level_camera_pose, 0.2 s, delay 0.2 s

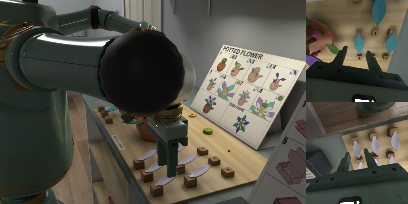R 30 356 585, 1 100 0, -37 0 93, 42. L -30 312 1054, 1 100 -5, -10 5 99, 57. Base. Camera 434, 0 32 95, 100 1 0
R507589396501600500463500593042 L493578514501600495490505599057 B500500500

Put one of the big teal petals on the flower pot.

L494590515503600495464506593057
